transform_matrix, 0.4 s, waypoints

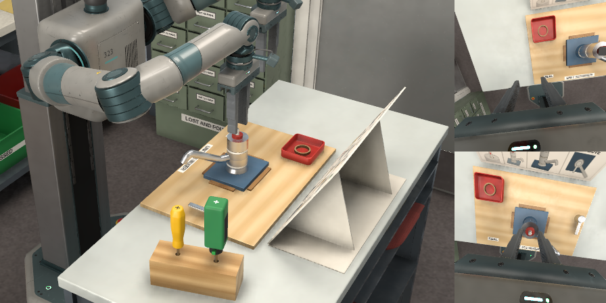R 554 -83 160, 0 0 -100, 1 -100 0, 42. L 500 168 210, 0 0 -100, 1 -100 0, 58. Camera 1344 -1508 1150, -42 72 -55, 86 51 1
right matrix: 1.000 0.012 -0.001 0.554 0.012 -1.000 -0.003 -0.083 -0.001 0.003 -1.000 0.160; gripper: 0.042
left matrix: 1.000 0.014 0.000 0.500 0.014 -1.000 -0.002 0.168 0.000 0.002 -1.000 0.210; gripper: 0.058

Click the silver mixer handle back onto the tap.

right matrix: 1.000 0.012 -0.002 0.572 0.012 -1.000 -0.002 -0.152 -0.002 0.002 -1.000 0.179; gripper: 0.045
left matrix: 1.000 0.014 0.000 0.500 0.014 -1.000 -0.001 0.168 0.000 0.001 -1.000 0.210
